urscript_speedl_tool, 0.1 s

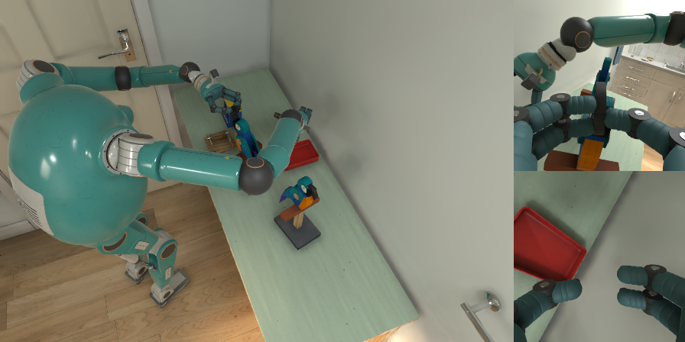R 154 1066 989, 24 76 60, 37 -64 67, 31, tips 0 -24 129, 12 24 131, -12 24 130. L -81 935 944, 68 8 -73, -70 -19 -68, 5, tips 0 12 128, 12 -10 130, -12 -10 130. Base. Camera 1249, -1 80 60, 100 1 0

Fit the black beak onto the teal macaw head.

speedl(in_tool([0.000, 0.000, 0.000, 0.00, 0.00, 0.00]), a=5) # right
rq_move(192) # right
set_thumb([0.000, 0.000, 0.000]) # right
set_index([0.000, 0.000, 0.000]) # right
set_middle([0.000, 0.000, 0.000]) # right
speedl(in_tool([-0.051, 0.031, 0.013, 0.03, -0.10, 0.72]), a=5) # left
rq_move(255) # left
set_thumb([0.000, 0.000, 0.000]) # left
set_index([0.000, 0.000, 0.000]) # left
set_middle([0.000, 0.000, 0.000]) # left
set_base([0.000, 0.000, 0.00])
